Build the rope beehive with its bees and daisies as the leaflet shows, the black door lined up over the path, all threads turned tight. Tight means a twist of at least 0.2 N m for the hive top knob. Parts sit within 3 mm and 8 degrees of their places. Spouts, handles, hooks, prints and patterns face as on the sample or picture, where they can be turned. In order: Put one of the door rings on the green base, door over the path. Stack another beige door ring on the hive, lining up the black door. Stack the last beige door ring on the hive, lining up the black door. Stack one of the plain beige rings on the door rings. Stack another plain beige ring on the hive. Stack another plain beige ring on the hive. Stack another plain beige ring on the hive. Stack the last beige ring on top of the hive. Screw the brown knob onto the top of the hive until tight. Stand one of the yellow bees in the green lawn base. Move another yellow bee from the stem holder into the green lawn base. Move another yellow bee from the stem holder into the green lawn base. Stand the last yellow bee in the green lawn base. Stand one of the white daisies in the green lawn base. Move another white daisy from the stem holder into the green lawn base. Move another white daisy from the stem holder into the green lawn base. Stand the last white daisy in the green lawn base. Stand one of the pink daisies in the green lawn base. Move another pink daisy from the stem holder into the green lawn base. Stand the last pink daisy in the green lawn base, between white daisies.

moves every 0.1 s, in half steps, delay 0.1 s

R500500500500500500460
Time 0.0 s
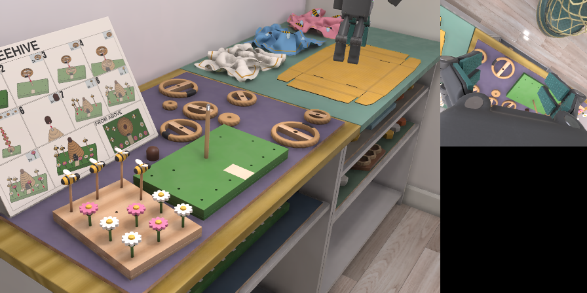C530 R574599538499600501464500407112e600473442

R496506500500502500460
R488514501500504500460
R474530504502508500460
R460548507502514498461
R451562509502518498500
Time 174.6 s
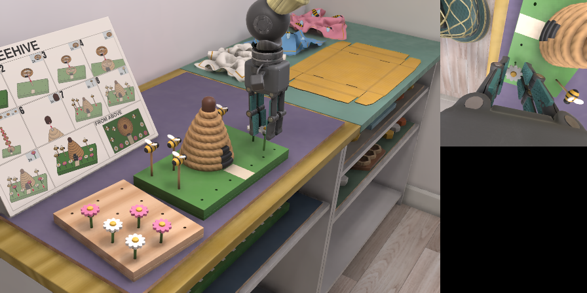C530 R530635516506600496421508561028e594482494

hold
R500508500500502500500
R500516500502502498500
R500518500
R500518500
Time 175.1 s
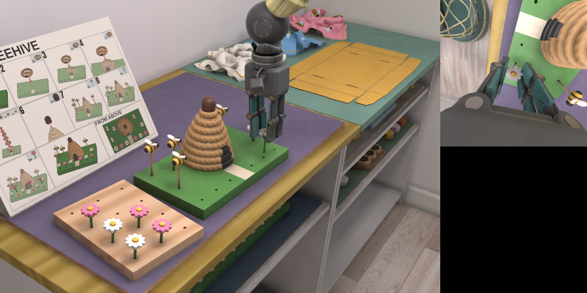C530 R530638516507600496422508561028e592483494

R500516500
R500516500
R500510498
hold
hold
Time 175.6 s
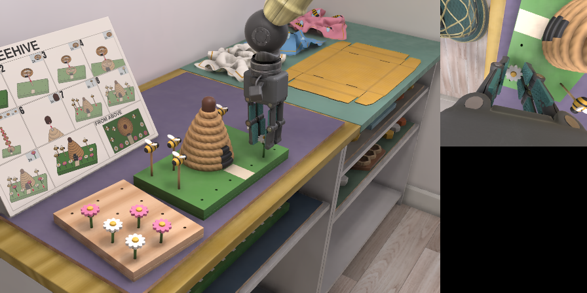C530 R530641516507600497421507561028e590484494

R500510500e497506510
R500518500e491510513
R500522500e487510509
R500522498e486510507
R500514498
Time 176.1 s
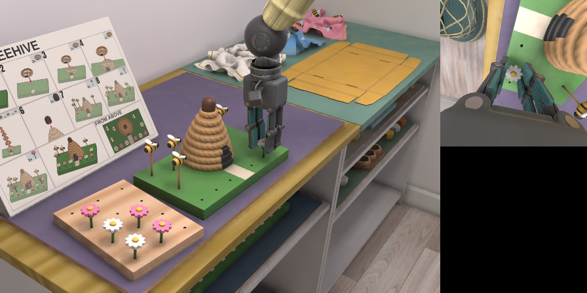C530 R529644516507600496422508562028e588486496

hold
hold
R502506500500500500512
R502502500
R500498500
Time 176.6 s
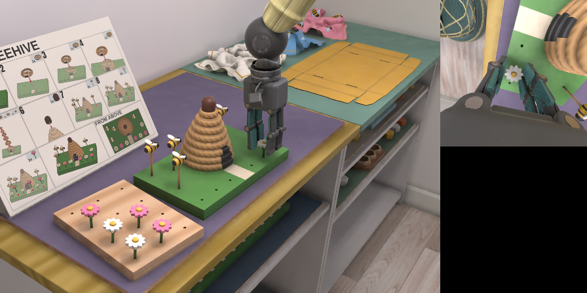C530 R530645516507600497422507562040e587486495

hold
hold
hold
hold
hold
R500484498
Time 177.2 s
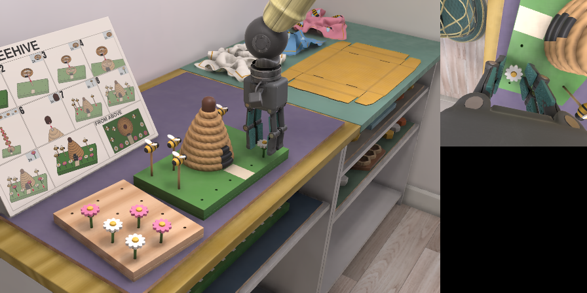C530 R530644516507600497422507562040e588486496

R498468498
R493440492
R485422483500498502500
R467422462500496502500e536470463
R452436443502496500500e511480457
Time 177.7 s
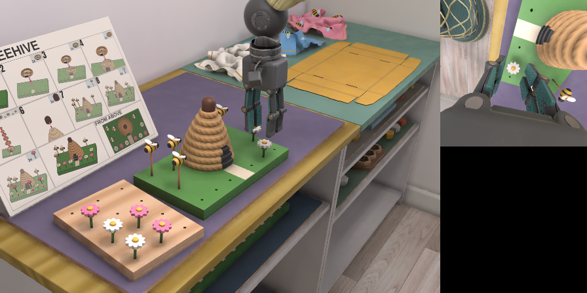C530 R525627510505600497420506560040e596479489

R437460430502496500500
R428478423500496502500
R428492421500498502500
R428500421500498502500e455514455
R428508419500496502500e451520459
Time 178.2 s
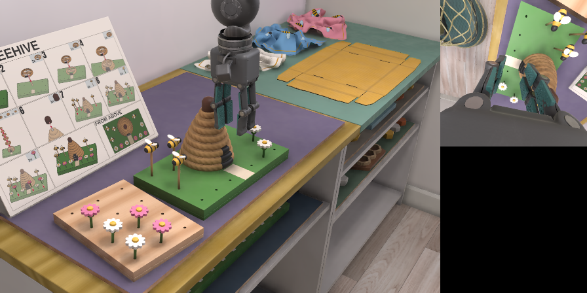C530 R507622492505600499419505558040e588480475

R426510421e451522457
R428510419500498504500e451524457
R428510419500498504500
R428510421500498502500
R428512421500498502500
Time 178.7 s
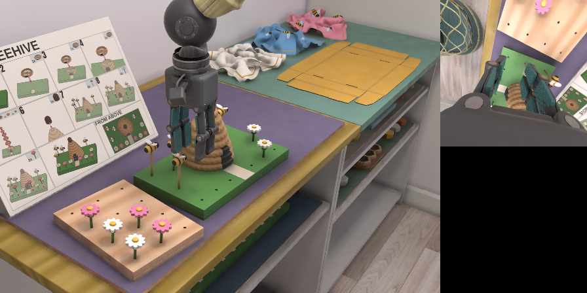C530 R487625470504600500417503556040e574487462

R428512421500496504500e455532457
R428512421e455534461
R428516421500498502500e453538463
R428520421500496504500e453542483
R435526426e453544493
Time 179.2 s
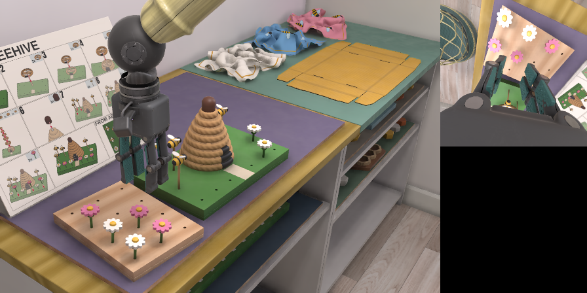C530 R467629448502600501415501553040e561497451

R444530440500498502500e454546505
R463532460500498502500e465536510
R483528483
R496514496
hold
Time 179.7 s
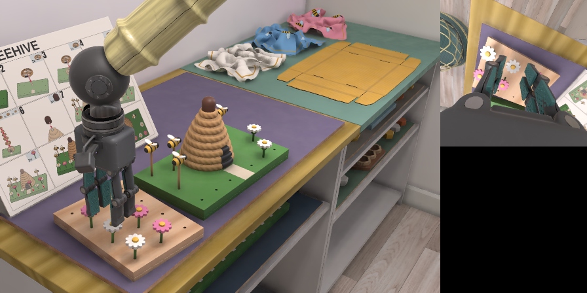C530 R458636439501600501415500552040e552505452

hold
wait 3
R500500502
hold
hold
hold
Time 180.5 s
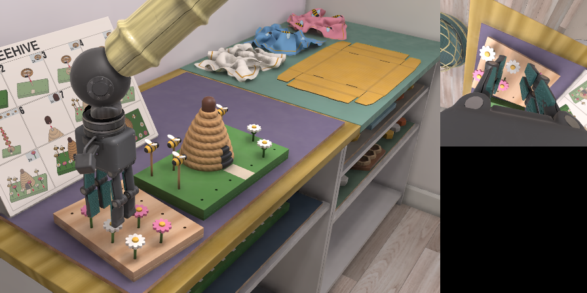C530 R458636440501600501415500552040e552505452

R502508500
R502516500498498502500
R502524500
R502528500
R502528498
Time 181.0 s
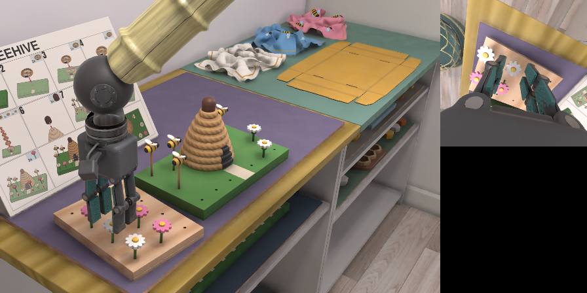C530 R459641440500600500414500552040e551507452

R502520498
R500510500
hold
hold
R500500500500500500477
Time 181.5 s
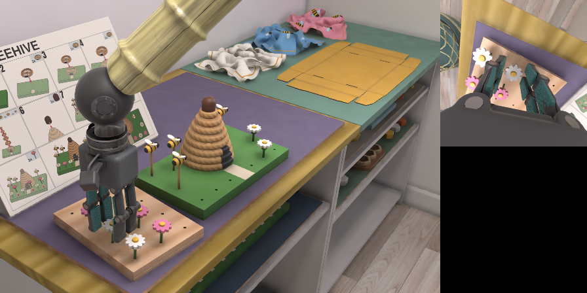C530 R459644439500600500414500552040e550508452

hold
hold
hold
hold
hold
R502486500
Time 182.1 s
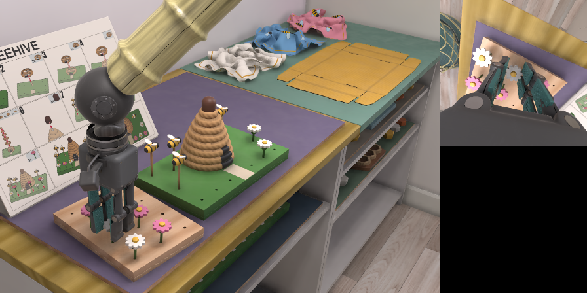C530 R459644439500600500414500552028e550508452

R502470502
R506444506500494500500e525472516
R513424513500488498500e536462528
R530420532498486498500e547452539
R548430549498484498500e553450548
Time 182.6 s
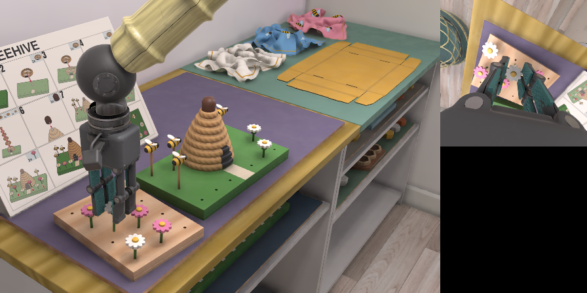C530 R462629443500600500411500545028e558499457

R560450562500482496500e556454558
R567466570500482496500e554460562
R569482573500484496500e553466564
R571490575500484496500
R573498575500484496500
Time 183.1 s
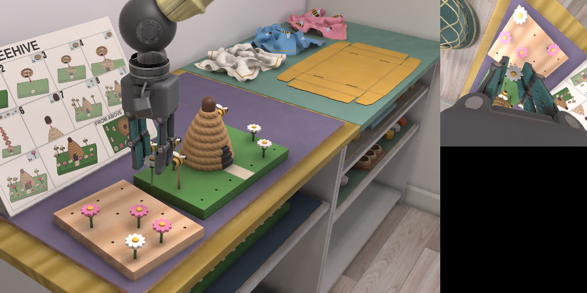C530 R479620459502600499405502532028e573489474

R573502575500484498500
R571508575500484498500e548484563
R571510575500482496500e547490565
R571520575502482496500e540494559
R567528570502484496500
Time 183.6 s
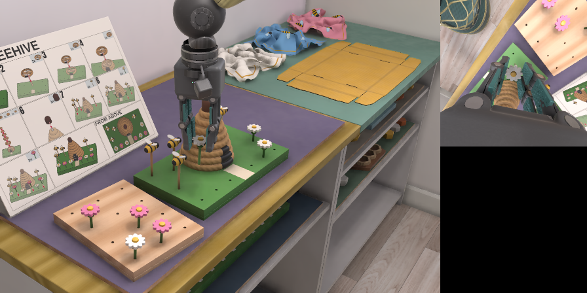C530 R499622480504600499401504516028e587485490

R556542558500486498500
R543554545500486498500
R524548524502490498500
R509534507e482514507
R500516500e488508505
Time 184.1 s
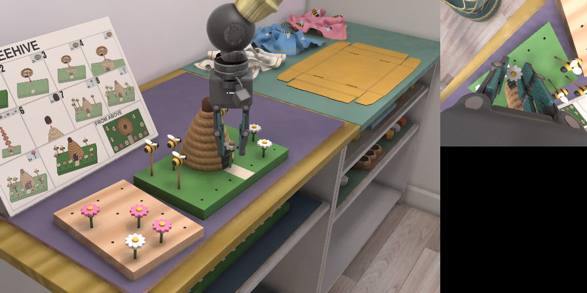C530 R510634492506600500400506505028e587488498

R500506500500500500500e496504502
hold
R500498498
hold
hold
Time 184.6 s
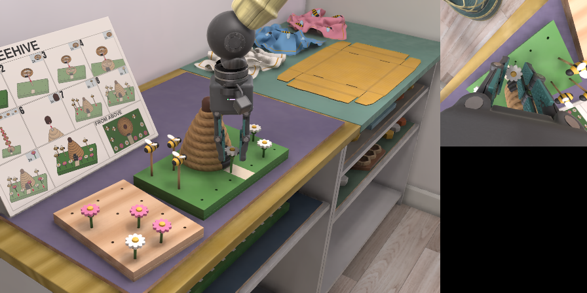C530 R510635491506600500400506505028e587488499

hold
R498500498
hold
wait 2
R502508500502500500500
R502516498504500500500
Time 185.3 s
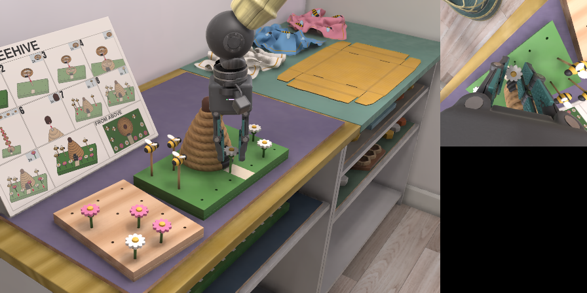C530 R510635491506600500400506505028e586488498

R502520498
R500518498
R500516500
R500516500
hold
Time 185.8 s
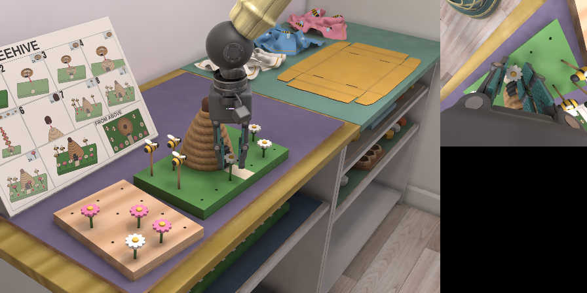C530 R510641491507600502400506505028e582490496

R500504500
hold
hold
R500512500
R500520500
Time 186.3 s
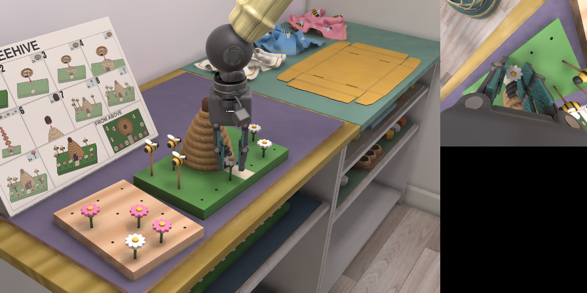C530 R510641491507600501400506505028e581490496

R500524500
R500522500
R500516500
hold
hold
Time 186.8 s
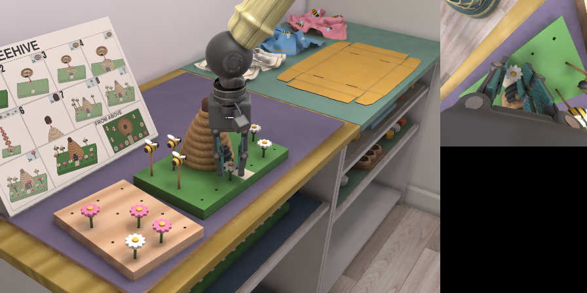C530 R510644491506600502400506505028e579491496

R500506500500500500512
R500502500
R500500500
hold
R502498498
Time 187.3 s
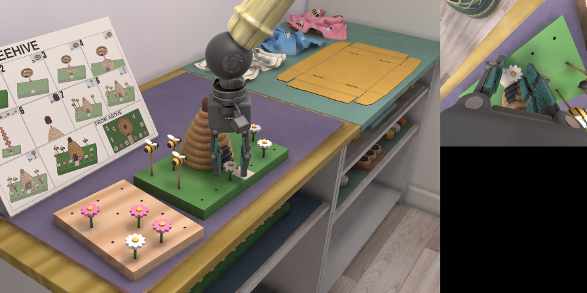C530 R510644491506600502400506505041e579491496

hold
hold
hold
R500484500e513494509
R498464498500498502500
R493436490500488502500
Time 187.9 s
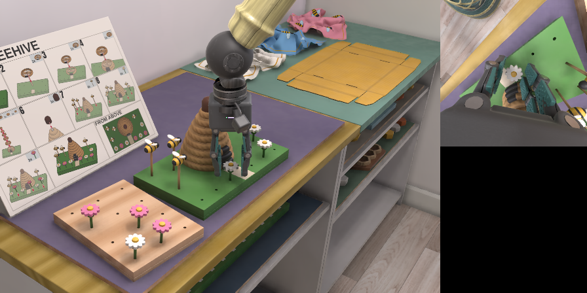C530 R510642491506600502400506505040e582490496

R486418477502478502500
R471424452502472502500e529478486
R455442427502468502500e503492480
R442466414502468502500e476502470
R439484406502468502500e459510463
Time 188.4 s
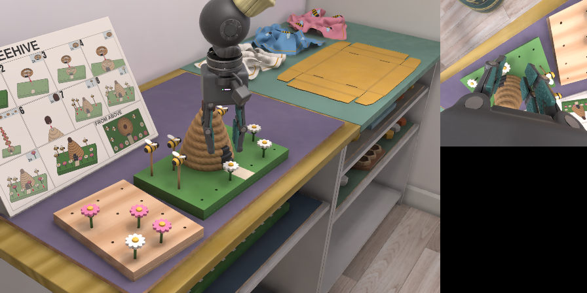C530 R503624479503600504402504481040e586485491

R439500404500468502500
R439510404500468504500
R439514404500470504500e443526460
R439516402498472504500e441532464
R439520406498472504500e443536462
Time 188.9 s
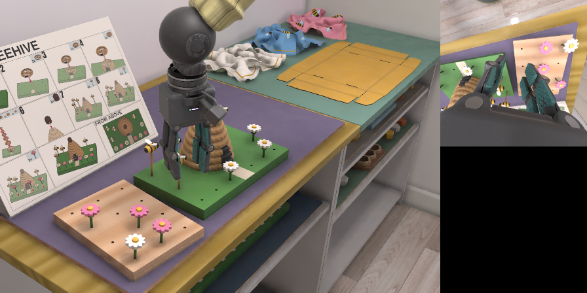C530 R486625453500600507411503454040e571491480

R441524408498472504500e443538458
R444530412500472504500e443540460
R451536423500476504500
R468538450498482502500
R486532479498490502500
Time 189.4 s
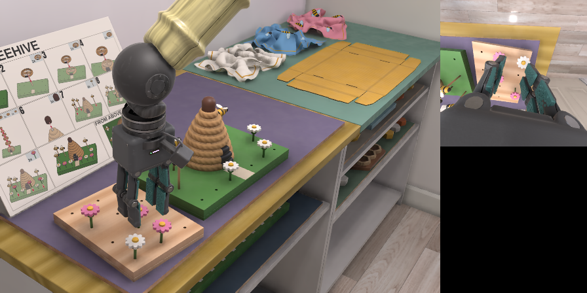C530 R471633430496600506425501434040e557502469

R496518496
hold
hold
hold
hold
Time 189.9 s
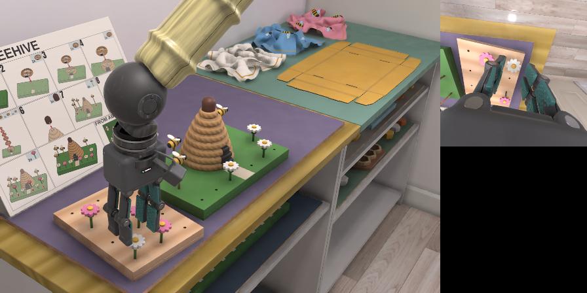C530 R469636429495600505427500432040e555503469

hold
R502500500
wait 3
R500508500
R500516500
R502526500
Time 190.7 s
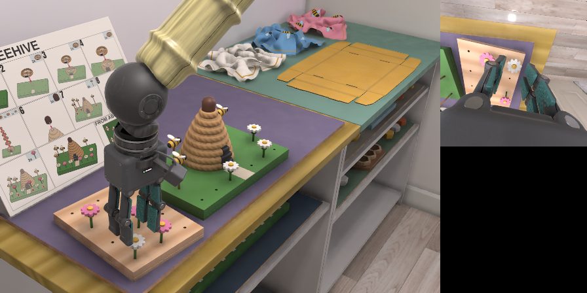C530 R470637429495600505427500432040e555504468

R502530500
R500526500500498502500
R500518500
R500508500500500500500
hold
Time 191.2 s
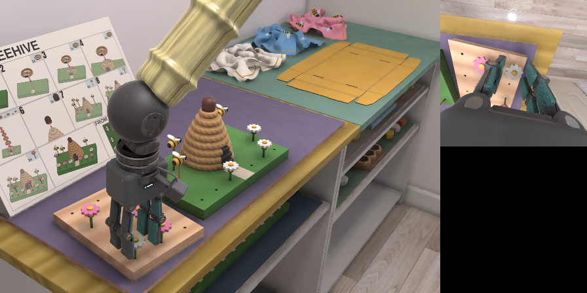C530 R470644429494600506428500431040e553506467

hold
R500500498500500500477
hold
hold
hold
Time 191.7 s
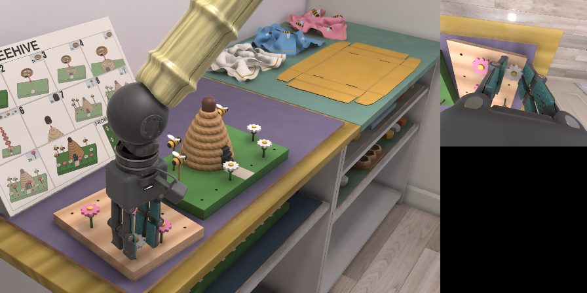C530 R470644429495600506427500431028e552506467

hold
hold
R500488500
R502470502e513488509
R504444506500502500500e525476518
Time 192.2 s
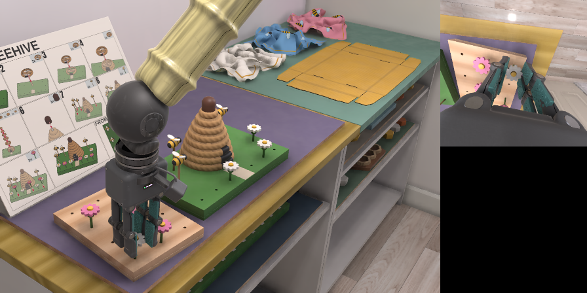C530 R470641429495600506428500431028e554505468

R509426513500506498500e536468526
R518422533498508498500
R532432554498508498500
R543456573498508496500
R550480583498508496500e547478567
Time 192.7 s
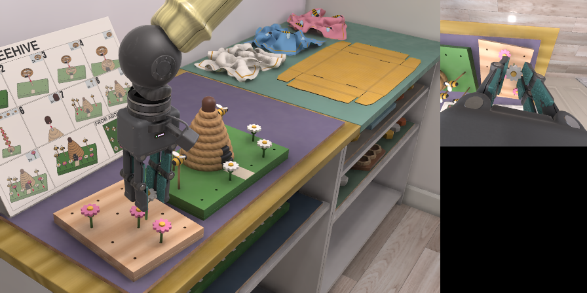C530 R477623440496600504423500436028e567495478

R550502589498508496500
R552512589498508496500
R552518587498508496500
R550524583498508498500e534498558
R543534575498506498500e524506552
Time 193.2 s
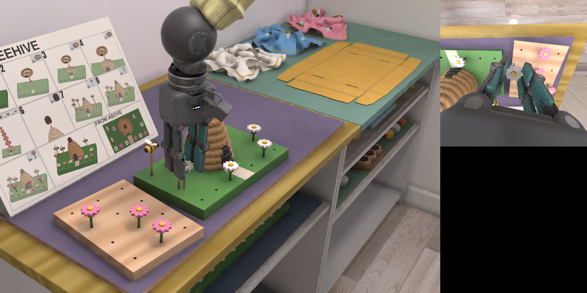C530 R492628466498600501418499443028e578492495

R537540564500506498500e513510539
R523536537e499510520
R509528513500502498500e488508505
R500516502e490506497
Re496502496
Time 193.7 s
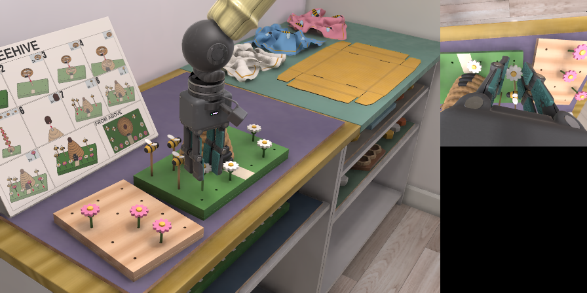C530 R496635473500600500417500445028e578494501

hold
hold
hold
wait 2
R500500498
hold
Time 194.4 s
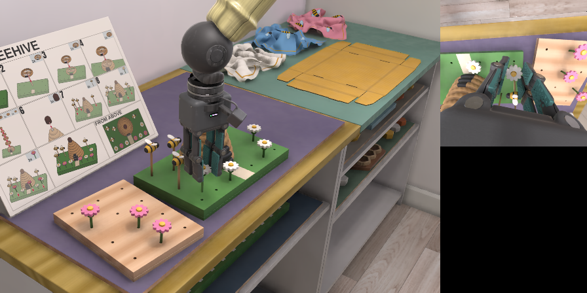C530 R496635473500600500417500445028e578494501

hold
hold
R500508500502500500500
R500516498
R500520498
R502516500
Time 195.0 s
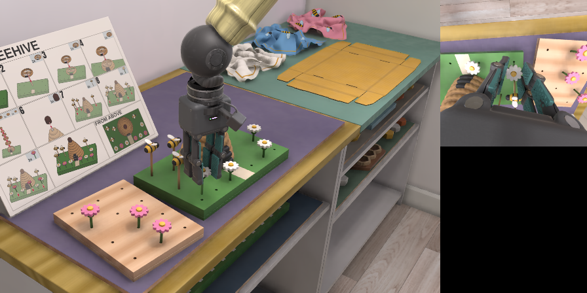C530 R496638472500600501417501445028e576495499

R502516500
R500516500
hold
R500504500e498504506
hold
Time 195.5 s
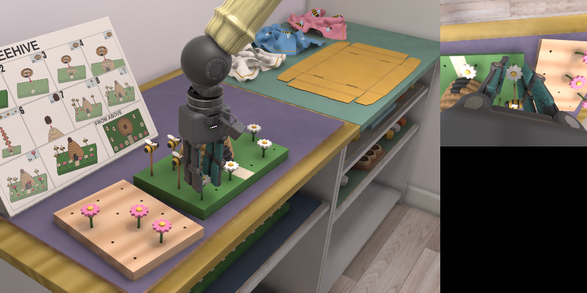C530 R496641473500600501417501445028e575496499

hold
R500512500
R500520500
R500524500
R500524500
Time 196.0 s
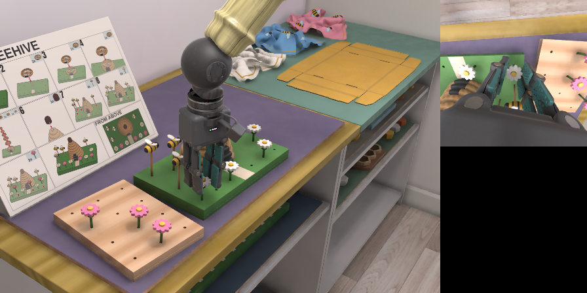C530 R496643473500600501417501445028e573497499

hold
R500512500
hold
hold
R500506500500500500512
R500502500
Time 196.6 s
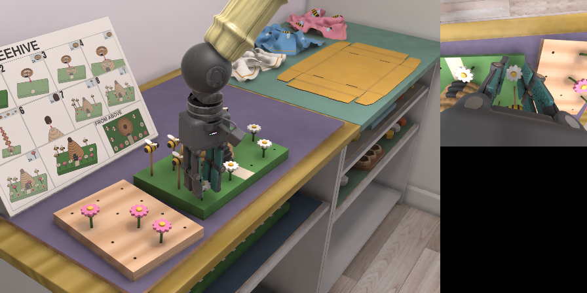C530 R496644473500600501417501445028e572498498

hold
hold
hold
hold
hold
hold
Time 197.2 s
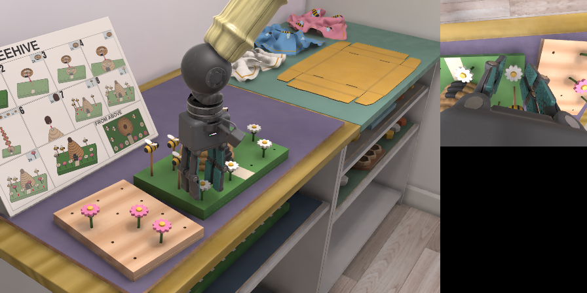C530 R496644473500600501417501445040e572497498

R500486500
R498472498500502500500
R487454487500504500500e516486495
R470446472502508502500e509486483
R449454455502510502500e487494463
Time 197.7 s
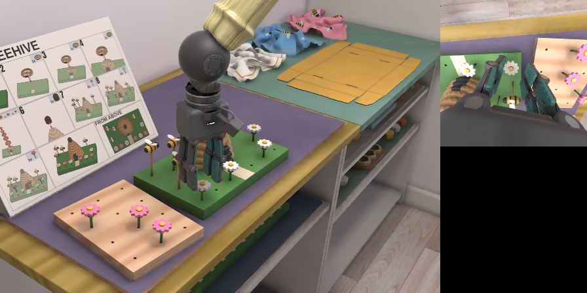C530 R493635470499600502415500447040e575494497

R432470443502512502500e466504444
R423484435502514502500e454514437
R425494435504514502500e449520435
R432506443504512502500
R440518448502510504500
